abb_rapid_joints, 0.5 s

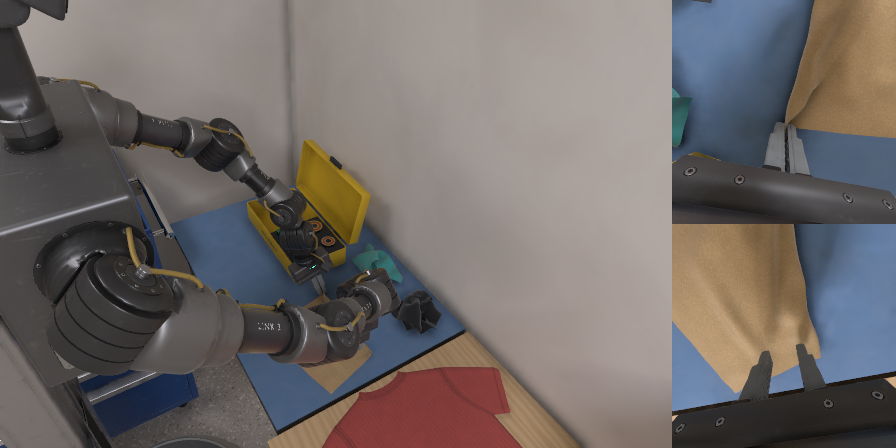R joints 45 0 -56 38 -62 -47 11, 530 -82 36, 0 1 -100, 100 0 0, 32. L joints 60 15 -116 58 -29 -10 44, 567 140 20, 24 -21 -95, -97 -2 -24, 2. Torso joints 931. Base. Camera 88 -672 1072, 41 64 -65, 85 -52 3
T_ROB_R: MoveAbsJ [45.4,0.3,-56.2,37.7,-62.0,-47.4,10.9], vmax, fine, tool0;
T_ROB_R: g_MoveTo 31.7;
T_ROB_L: MoveAbsJ [60.4,14.5,-115.9,58.2,-29.0,-10.0,43.9], vmax, fine, tool0;
T_ROB_L: g_MoveTo 2.0;
Set_torso [931.0];
Set_base [0.0,0.0,0.0];

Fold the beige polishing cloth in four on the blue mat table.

T_ROB_R: MoveAbsJ [45.5,-2.1,-57.9,30.4,-55.9,-44.5,5.0], vmax, fine, tool0;
T_ROB_L: MoveAbsJ [60.2,14.3,-116.0,57.6,-28.8,-9.9,43.7], vmax, fine, tool0;
T_ROB_L: g_MoveTo 2.4;
Set_base [0.1,0.0,0.0];
